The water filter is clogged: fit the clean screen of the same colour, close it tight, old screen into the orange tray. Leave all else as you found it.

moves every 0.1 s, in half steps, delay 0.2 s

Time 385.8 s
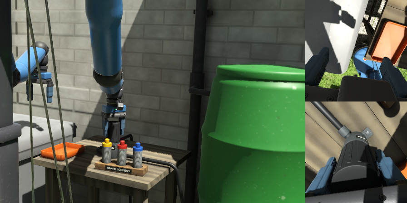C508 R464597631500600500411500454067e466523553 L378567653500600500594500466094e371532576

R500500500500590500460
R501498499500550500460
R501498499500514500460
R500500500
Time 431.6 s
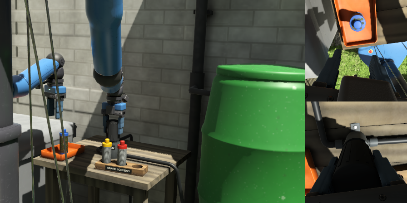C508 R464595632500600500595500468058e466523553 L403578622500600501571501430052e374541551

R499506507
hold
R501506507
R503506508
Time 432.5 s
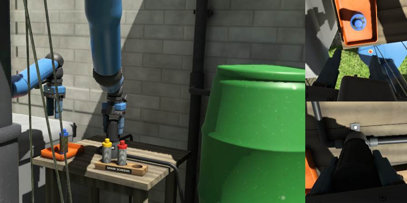C508 R464595632500600500595500468058e466523553 L402577622500600501571500430052e374541551

R500506497
R501506496500502500500
R500506494
R500506494500500500500
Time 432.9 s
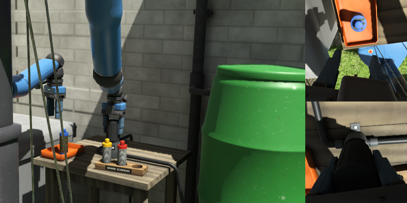C508 R464595632500600500595500468058e466523553 L403578623500600501571500430052e374541551

R500508494
R501508493
R501508490
R500508489
R498508487
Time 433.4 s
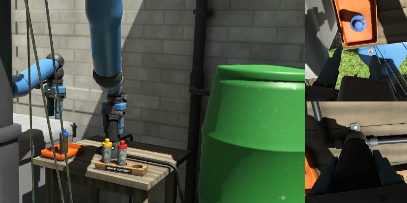C508 R464595632500600500595500468058e466523552 L403578623500600501571500430052e374541551

R497510486
R496510482
R496510484
R497510489497500500500
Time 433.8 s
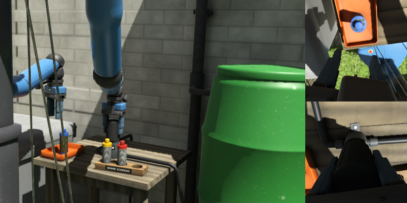C508 R464595632500600500595500468058e466524552 L403578623500600500571500430052e374541551

R497510492496500501500
R499510493
R491508494
R487506496496500501500
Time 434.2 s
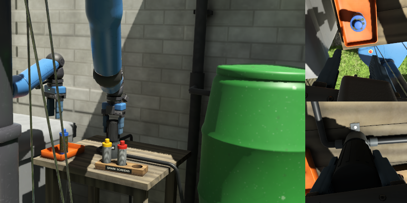C508 R464595631500600500595500468058e466523553 L403578623500600501571500430052e374541551

R486502494
R484500496
R487502496
R489504497
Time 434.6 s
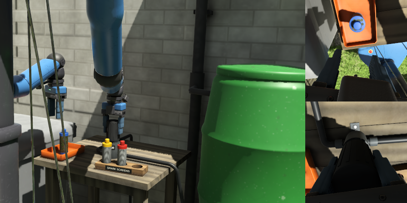C508 R464595631500600499595500467058e466523553 L404578623500600501571501430052e374541551

R493506499
R496506499
R499506499
R501506499
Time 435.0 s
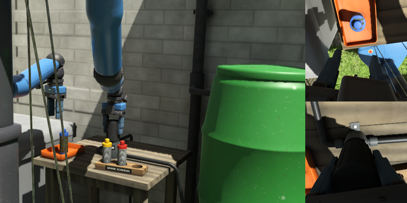C508 R464595631500600499595500467058e466522553 L403578623500600501571501430052e374541551

R503506497
R503506497
hold
R504508496
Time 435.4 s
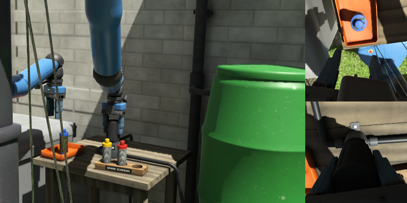C508 R464595631500600499595500468058e466523553 L402578623500600501571500430052e374541551

R503508497
R503508500
R506506500
R507508501
hold
R510508504
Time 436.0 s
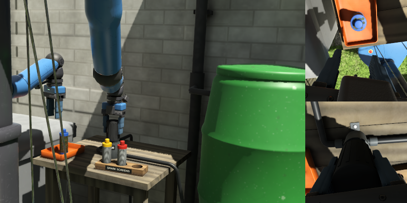C508 R464595631499600499595500468058e466522554 L402578622500600501571500430052e374541551

R511508506
R513506507
R509506503500502500500
R504508501
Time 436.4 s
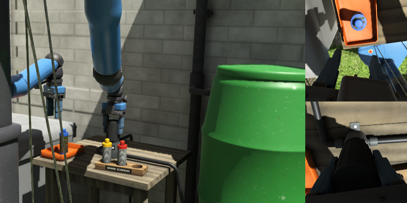C508 R464595631499600499595500468058e466522554 L402577622500600501571500430052e374541551

R504506501501500499500
R503504500
R501502499
R500500497
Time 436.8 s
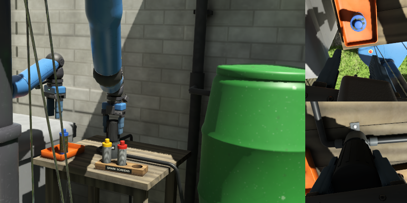C508 R464595631500600499594500467058e466522553 L403578623500600501571500430052e374541551

R499500496
R497504497
hold
R499506496
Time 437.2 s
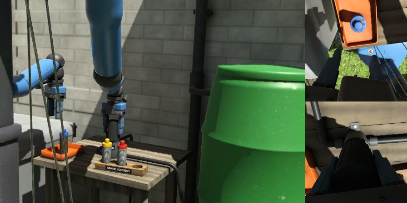C508 R464595631500600499594500467058e466523553 L403578623500600501571500430052e374541551

R500506497
R500508497
R501508496
R504508496
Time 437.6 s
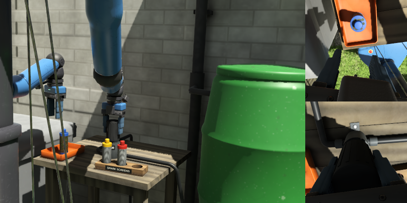C508 R464595631500600499594500467058e466523553 L403578623500600501571500430052e374541551

R506506494
R507508493
R510508493
R511508491
